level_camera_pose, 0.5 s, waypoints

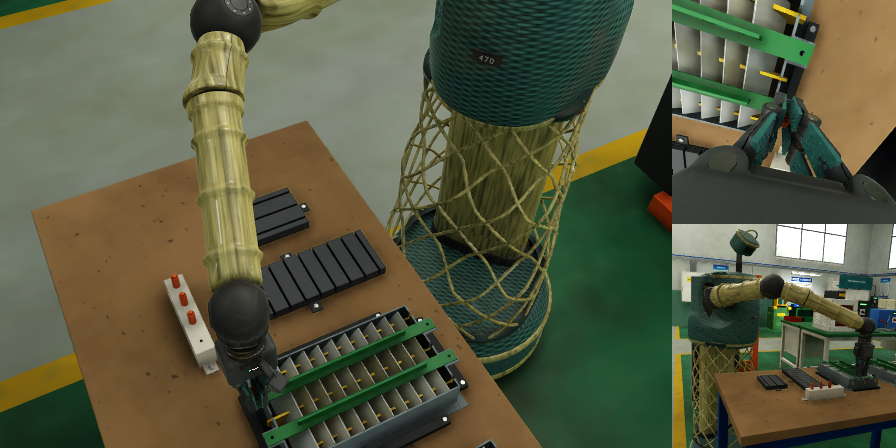R -133 1077 573, 0 100 0, -89 0 -45, 7. Base. Camera 1166, 0 76 65, 100 0 0
R467769393500600500411500455007 B500500500

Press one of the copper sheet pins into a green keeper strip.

R467775393500600500411500455000
